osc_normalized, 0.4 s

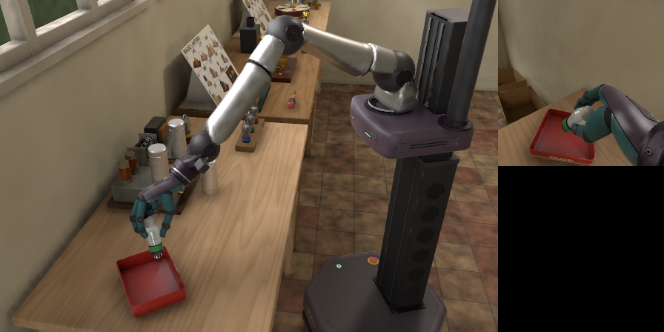R 768 282 951, 19 45 -87, 96 8 25, 27, tips 15 24 124, 25 64 125, 6 67 125, -10 43 56, -22 42 51. Base. Camera 678 1141 1641, -14 -84 -53, -98 18 -2

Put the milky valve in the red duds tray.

[0.086, 0.200, -0.176, 0.044, 0.003, 0.049, 0.75, 0.000, 0.000, 0.000, 0.000, 0.000, 0.000, 0.000, 0.000, 0.000, 0.000, 0.000, 0.000, 0.000, 0.000, 0.000, 0.000, 0.000, 0.000]
